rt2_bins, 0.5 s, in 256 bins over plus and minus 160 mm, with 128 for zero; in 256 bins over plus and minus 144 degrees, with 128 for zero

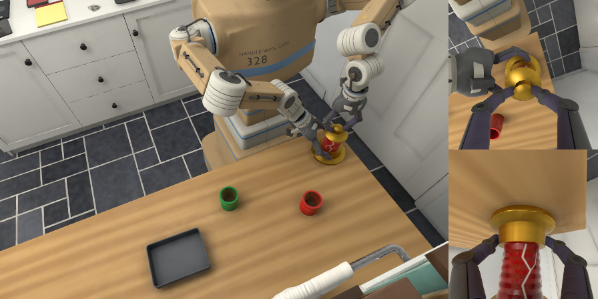R 421 62 32, 45 55 -71, -77 63 0, 72, tips 0 -47 146, 0 42 147. L 426 64 134, 0 0 -100, 34 94 0, 26, tips 0 21 146, 0 -21 146. Base. Camera 811 -465 860, -53 19 -82, 41 91 -5

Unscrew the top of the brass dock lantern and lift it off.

0 128 128 128 128 128 128 139 128 128 128 128 128 128 129 128 128 128 128 182 234 128 128 128 128 130 126 128 128 128
